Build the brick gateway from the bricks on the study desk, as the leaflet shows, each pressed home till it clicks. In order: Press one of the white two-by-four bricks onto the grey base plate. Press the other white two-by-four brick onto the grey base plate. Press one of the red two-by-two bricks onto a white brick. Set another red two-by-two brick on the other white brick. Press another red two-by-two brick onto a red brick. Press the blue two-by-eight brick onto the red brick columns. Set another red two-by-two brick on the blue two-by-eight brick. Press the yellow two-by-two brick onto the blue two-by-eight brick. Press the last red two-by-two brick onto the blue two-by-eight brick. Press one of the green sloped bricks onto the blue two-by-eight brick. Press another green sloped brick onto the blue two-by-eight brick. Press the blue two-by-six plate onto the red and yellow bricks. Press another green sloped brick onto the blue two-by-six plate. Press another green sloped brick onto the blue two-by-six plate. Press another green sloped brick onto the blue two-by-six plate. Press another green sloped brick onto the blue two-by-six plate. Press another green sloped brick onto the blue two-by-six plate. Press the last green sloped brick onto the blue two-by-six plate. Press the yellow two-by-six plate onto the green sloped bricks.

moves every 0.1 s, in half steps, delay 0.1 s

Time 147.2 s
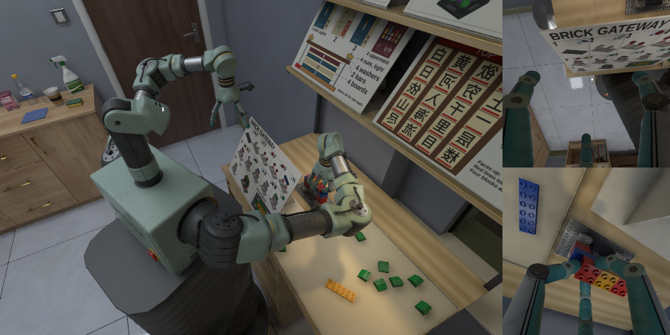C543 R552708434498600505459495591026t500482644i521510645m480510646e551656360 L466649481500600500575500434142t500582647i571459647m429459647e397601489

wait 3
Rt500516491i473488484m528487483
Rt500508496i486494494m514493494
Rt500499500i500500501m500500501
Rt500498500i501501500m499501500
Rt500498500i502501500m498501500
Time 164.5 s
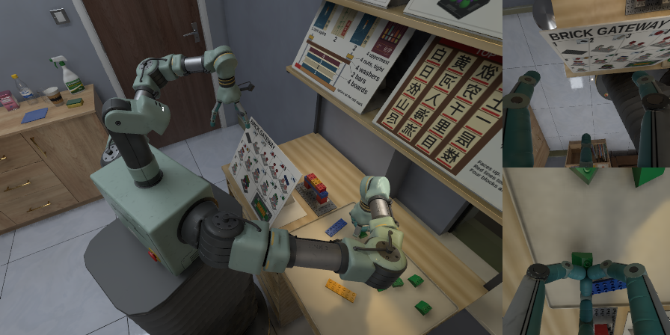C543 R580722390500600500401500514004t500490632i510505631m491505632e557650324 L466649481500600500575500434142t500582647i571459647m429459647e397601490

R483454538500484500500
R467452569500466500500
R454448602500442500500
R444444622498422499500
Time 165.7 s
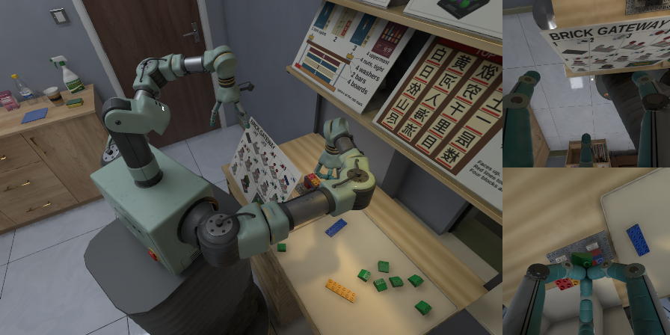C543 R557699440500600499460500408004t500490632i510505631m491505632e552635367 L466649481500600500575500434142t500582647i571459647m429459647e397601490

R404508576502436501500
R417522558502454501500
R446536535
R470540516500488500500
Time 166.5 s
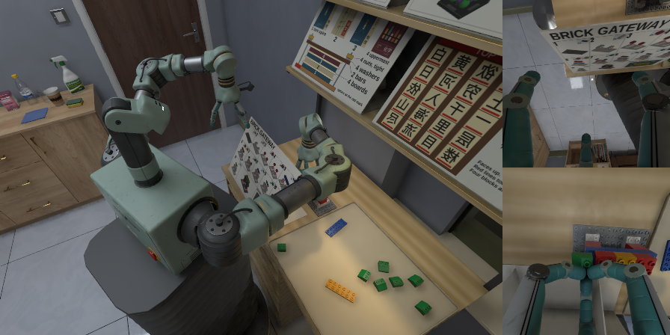C543 R540705455500600499498499400004t500490632i510505631m491505632e542637385 L466649481500600500575500434142t500582647i571459647m429459647e397601490

Rt500502499i494498496m505497496
hold
hold
hold
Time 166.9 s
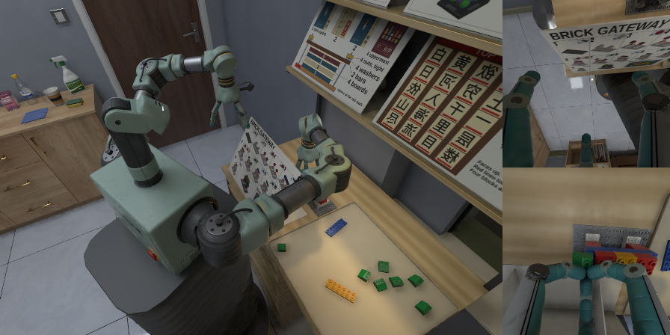C543 R540705455500600500498500400004t500490632i509505631m491505631e543637384 L466649481500600500575500434142t500582647i571459647m429459647e397601490

R501498496
hold
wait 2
R502500490507500498500
R501502486513500499500
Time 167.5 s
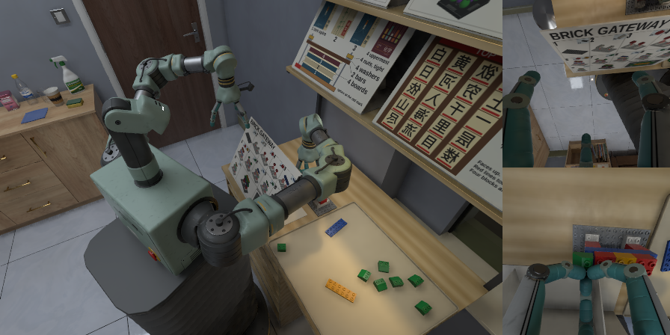C543 R540705455500600500498500400004t500490632i509505631m491505631e543637384 L466649481500600500575500434142t500582647i571459647m429459647e397601490

R501504487513500499500
hold
R500502496
R499502497
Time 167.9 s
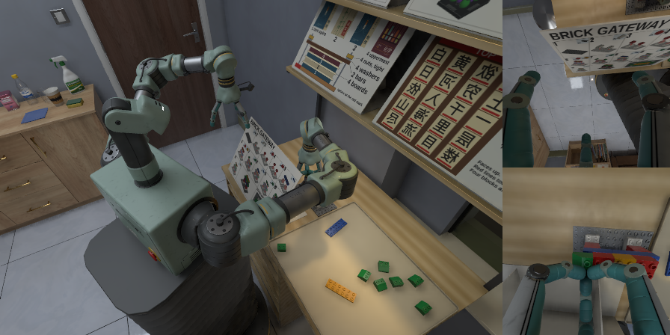C543 R541706453501600506498506400004t500490632i509505631m491505631e545638380 L466649481500600500575500434142t500582647i571459647m429459647e397601490

R499504497
R499504497
R499502497
hold
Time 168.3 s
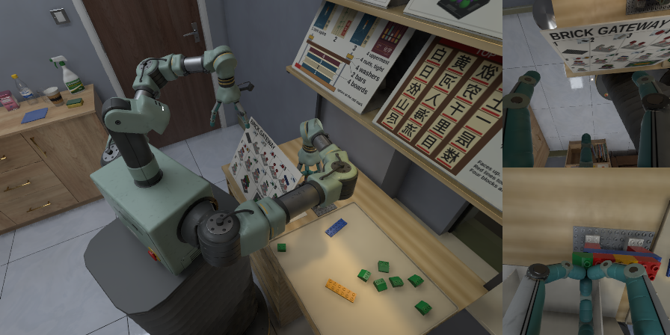C543 R541707453501600506498506400004t500490632i509505631m491505631e546639379 L466649481500600500575500434142t500582647i571459647m429459647e397601490

hold
R499498497t500501499i497499498m503499498
R499496497t500500501i499500500m501500500
Rt500498500i501501500m499501500
Rt500497500i503502500m497502500
R499488497t500497500
R499482497t500497500
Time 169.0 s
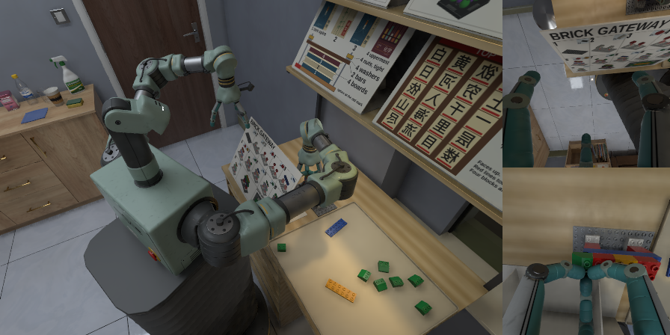C543 R541707453501600506498506400007t500489632i510506631m490505631e546639380 L466650481500600500575500434142t500582647i571459647m429459647e397601490

R499482497i501501501m498501501
Ri501500501
Rm499501501
Rt500499501
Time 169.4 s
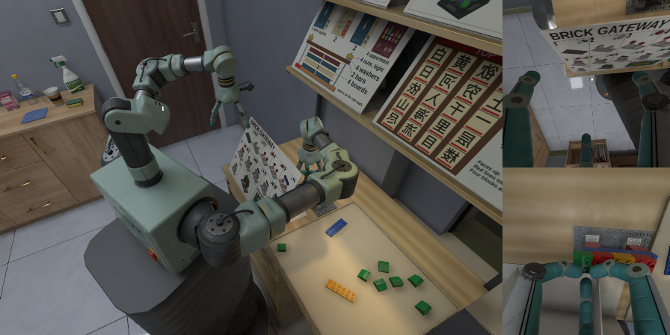C543 R541705453501600506498506400012t500486632i512507632m488507632e546638379 L466649481500600500575500434142t500582647i571459647m429459647e397601490

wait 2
R506498502494500500500t500505500i496498500m504498500
R513500505489500502500
R510498506489500502500t500505500i496498500m504497500
R507498503t500505500i496498500m504497500
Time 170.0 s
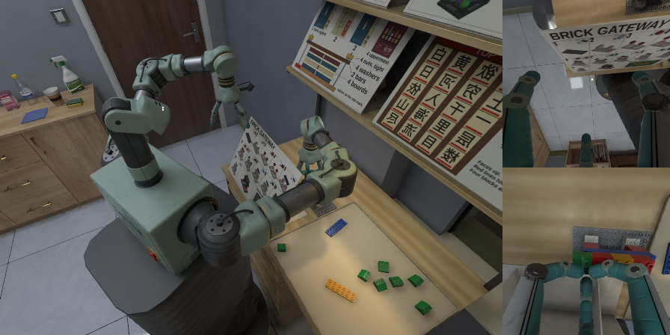C543 R542705454500600503498503400007t500489633i510506632m490506633e545637381 L466649481500600500575500434142t500582647i571459647m429459647e397601490

R501502498t500505500i496498500m504497500
R501508496t500505500i496498500m505498500
R500514496t500502498i497498498m503498498
R499518497t500510493i489493491m512493490
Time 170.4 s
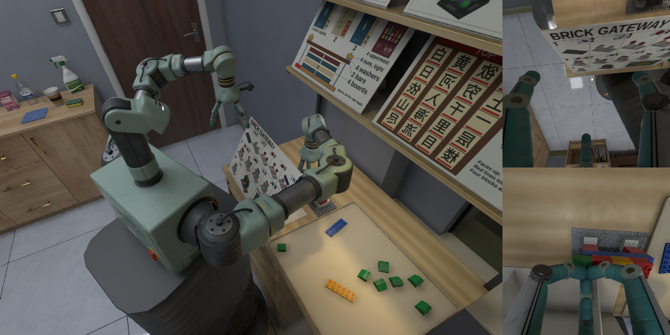C543 R542706454500600500498500400000t500493634i507505633m493504634e543637384 L466649481500600500575500434142t500582647i571459647m429459647e397601490

R499522497t500517486i480488480m521488479
R499522497t500521482i476485473m526485471
Rm524486473
Ri477485475m524485474
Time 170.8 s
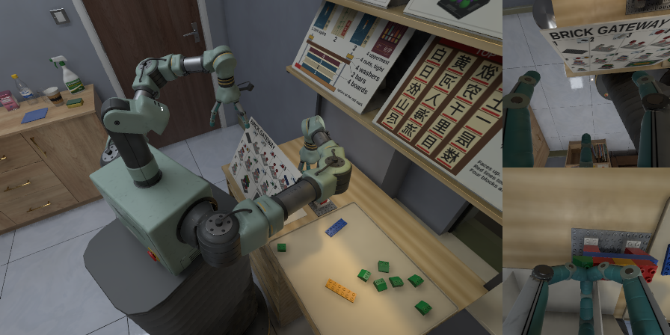C543 R542707454500600501498501400000t500495632i505504631m494504632e543638384 L465649481500600500575500434142t500582647i571459647m429459647e397601490

hold
hold
R501502496t500516486i479487478m522487478
R503486493t500505493i490493489m511493489
R510478480498502499500t500492500i505501499m496502499
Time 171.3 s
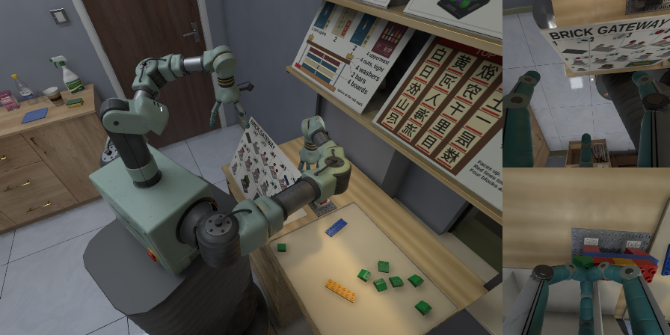C543 R542707454500600501498501400000t500495631i505504631m494504631e543638384 L465649481500600500575500434142t500582647i571459647m429459647e397601490

R519470462501504498500t500487502i510505501m490505501
R534474428501510498500t500489502
R549484397500518500500t500494501m493504502e551500406
R563498370500526500500i503502501e556510382
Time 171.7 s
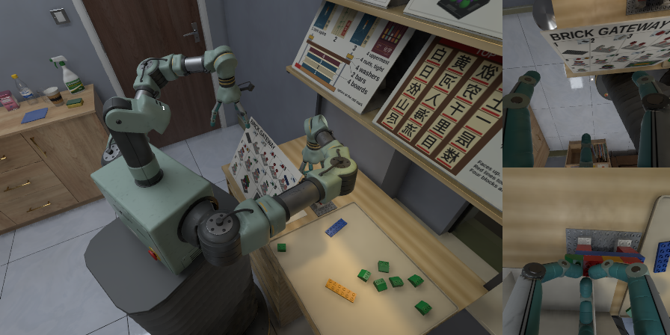C543 R545704450501600500496500400014t500484633i513507631m487507632e546636379 L466650481500600499575500434142t500582647i571459647m429459647e397601490

R570510358499532502500
R575518351500536500500
R575524351500540500500
R573528350500542500500
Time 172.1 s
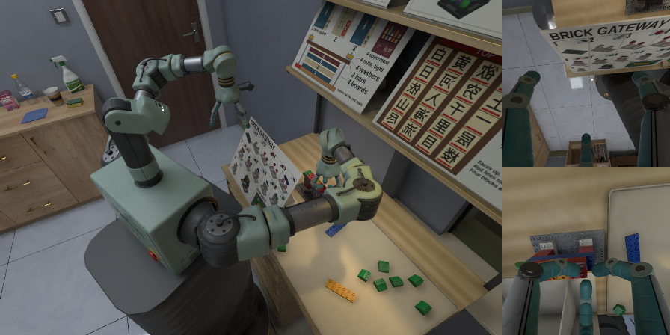C543 R556705428500600500480500402020t500482632i515509632m484509633e555637358 L466649481500600500575500434142t500582647i571459647m429459647e397601489

R573532350500544500500
R573532350500544500500
R573534350500546500500
R574532353500544500500
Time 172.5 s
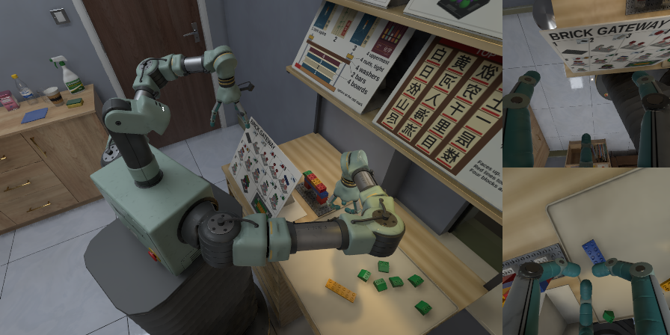C543 R569710404500600501457501410020t500482632i515509632m484509633e559640335 L466649481500600500575500434142t500582647i571459647m429459647e397601490

R574532353500542500500
R573532355498538499500
R569530360498532499500
R561526376500526500500
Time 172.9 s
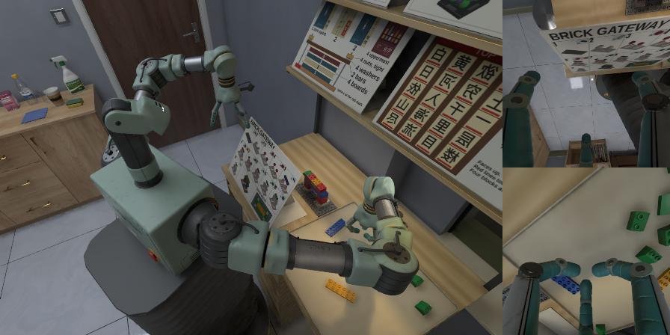C543 R581716381500600501437501423020t500482632i516509632m484509633e557641315 L466649481500600500575500434142t500582647i571459647m429459647e397601489

R552524394500520500500
R535528426
R521532452
R509524478
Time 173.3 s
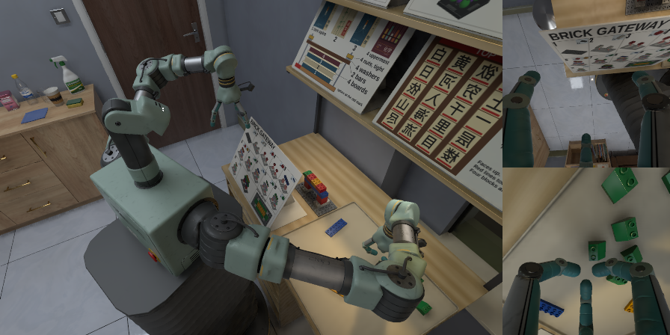C543 R591721362500600501427500431020t500482632i516509632m484509633e554642304 L466649480500600500575500434142t500582647i571459647m429459647e397601490

hold
R499502497
R496498499500502500500
R496498500
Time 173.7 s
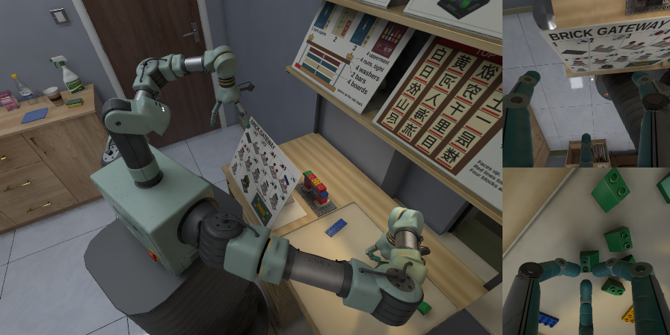C543 R592724360500600500427500432020t500482632i516509632m484509633e554643304 L466649481500600500575500434142t500582647i571459647m429459647e397601490

hold
hold
R496508500
R495518502
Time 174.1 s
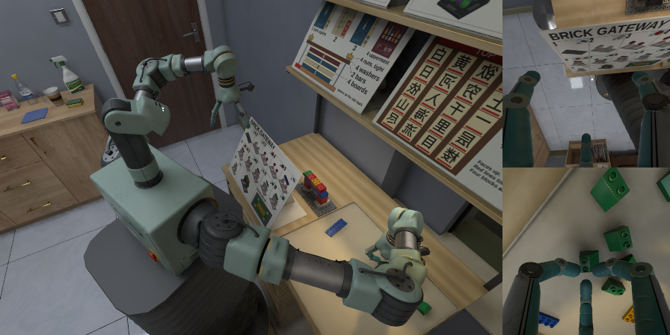C543 R592725360500600500426500433020t500482632i516509632m484509633e554643304 L466649481500600500575500434142t500582647i571459647m429459647e397601490

R495518502
R496510500500502500500
hold
hold
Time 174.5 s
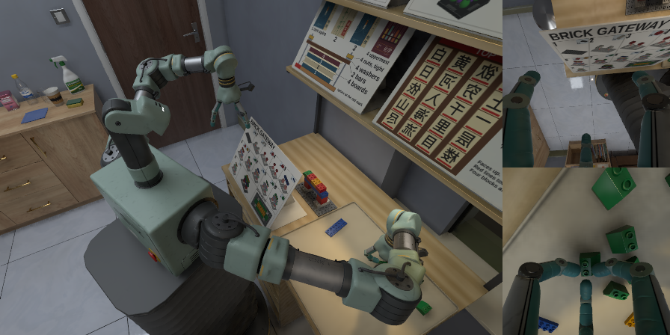C543 R591728360500600500426500433020t500482632i516509632m484509633e554644305 L466649481500600500575500434142t500582647i571459647m429459647e397601490

R496496499
hold
Rt500505500i496498500m504498500
hold
Rt500505500i496498500m505498500
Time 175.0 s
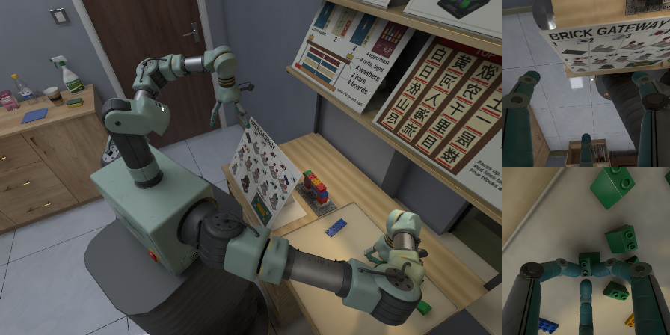C543 R591728360500600500426500433016t500485632i514508633m486508633e554644304 L466649481500600500575500434142t500582647i571459647m429459647e397601490

Rt500504500i496497500m505498500
Rt500504500i496497500m504497500
Rt500499500i496497500m500499500
Rt500498500i496498500m499500500
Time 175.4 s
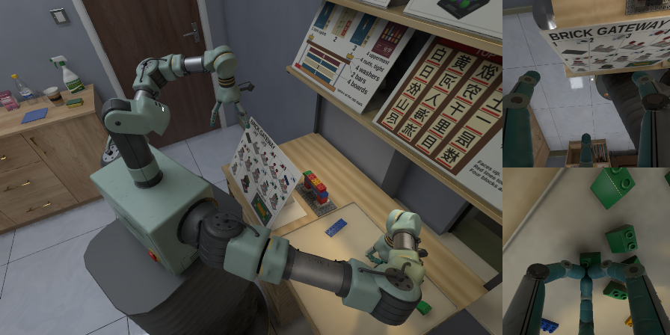C543 R591728360500600500426500433006t500490633i509505633m491506633e554644304 L466649481500600500575500434142t500582647i571459647m429459647e397601490

Rt500501499i498499498m503499498
R497488501t500505498i497498497m506497497
R497468501t500504498i498499497m505497497
R493450508t500504498i497499498m505497497
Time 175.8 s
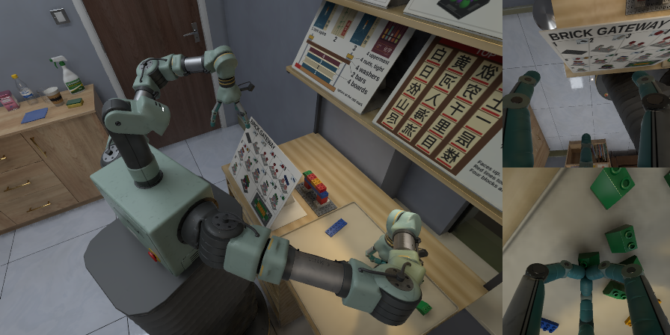C543 R591727360500600500426500433004t500489632i508504632m491506633e554644304 L466649481500600500575500434142t500582647i571459647m429459647e397601489

R484438524501496498500
R466444555501490498500
R444460594500480500500
R426470624498470499500
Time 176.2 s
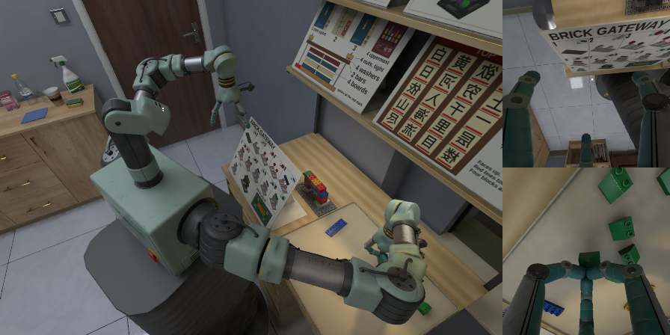C543 R589719365500600501428501431004t500490632i508504632m491506633e554641304 L466649480500600500575500434142t500582647i571459647m429459647e397601490

R418468640497460501500
R417460642498454499500
R417452642500450500500
R416446639500448500500
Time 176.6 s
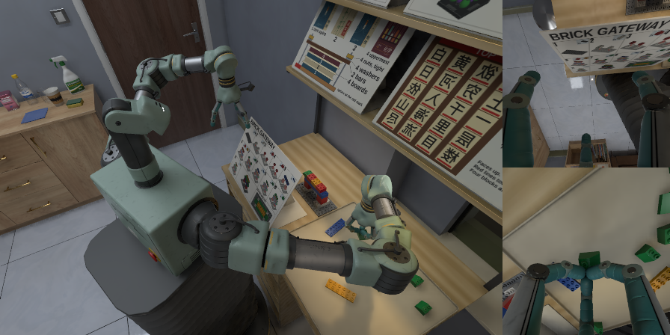C543 R576714387500600500444500417004t500490632i508505632m491506633e558641318 L466650481500600500575500434142t500582647i571459647m429459647e397601489

R416444639501448503500
R417444637499452502500
R421446632500456500500
R428456620500466500500
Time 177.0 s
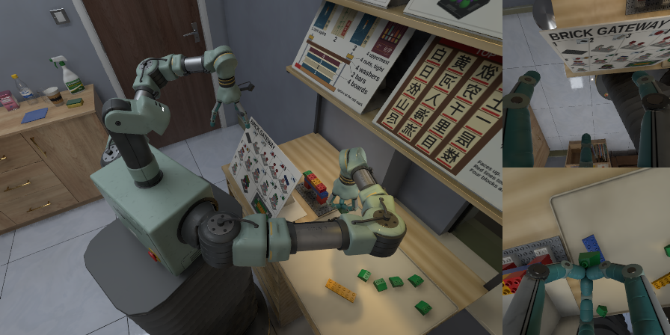C543 R563705409499600500470499405004t500490632i508505632m491506633e559639337 L466649481500600500575500434142t500582647i571459647m429459647e397601489

R437468602502476501500
R454492574502486501500
R473516543
R486526518
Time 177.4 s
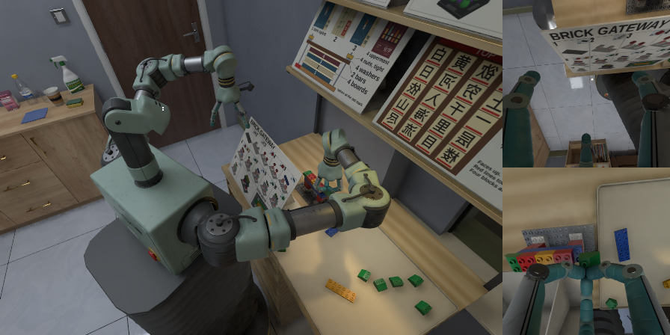C543 R554701426499600500483500401004t500490632i508505632m491506633e556636354 L466649481500600500575500434142t500582647i571459647m429459647e397601489

R494522504
hold
hold
hold
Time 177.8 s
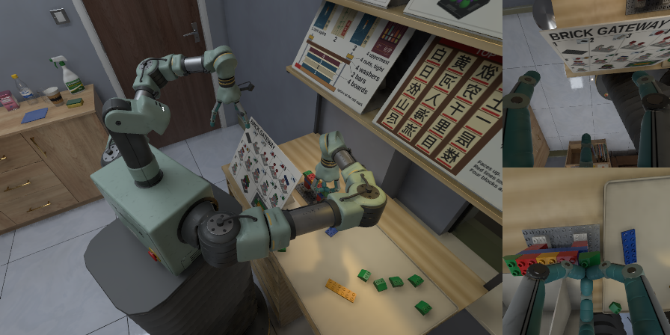C543 R553705427499600500484500401004t500490632i508505632m491506633e556638357 L466649481500600500575500434142t500582647i571459647m429459647e397601489

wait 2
R499500502500502504500
R498502506500506506500
R496502505500506506500
R497502501
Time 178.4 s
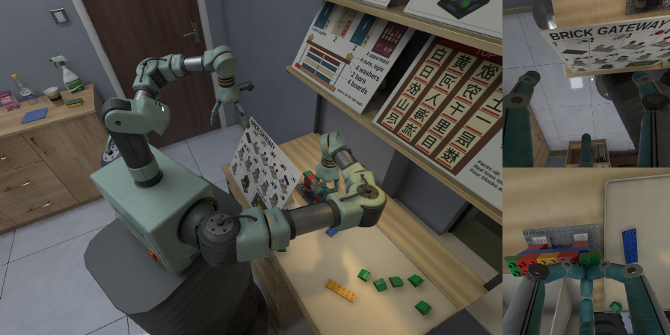C543 R553705428498600500483500402004t500490632i508505632m491506633e555639357 L466649481500600500575500434142t500582647i571459647m429459647e397601489

R499502497
R499502497
R499504497
hold
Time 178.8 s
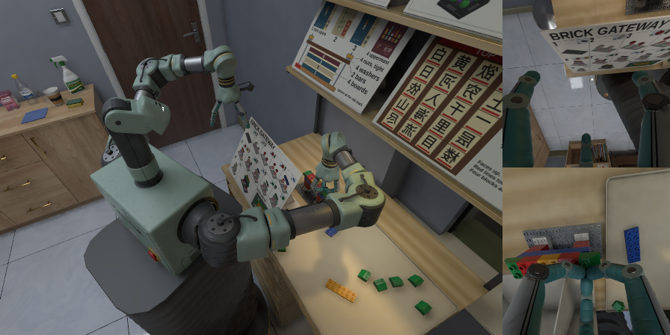C543 R553706428496600500481499402004t500490632i508505632m491506633e555639357 L466649481500600500575500434142t500582647i571459647m429459647e397601490

hold
R498500499
hold
hold
